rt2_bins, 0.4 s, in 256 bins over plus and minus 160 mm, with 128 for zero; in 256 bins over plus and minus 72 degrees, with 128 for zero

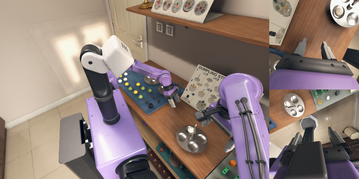R 369 -211 398, 0 0 -100, 0 -100 0, 94. L 493 188 112, 22 -41 -89, -88 -47 0, 52. Base. Camera 56 -375 863, 20 73 -66, 93 -35 -10

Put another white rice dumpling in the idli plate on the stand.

0 128 129 128 128 128 128 0 127 129 128 129 128 129 114 128 128 145
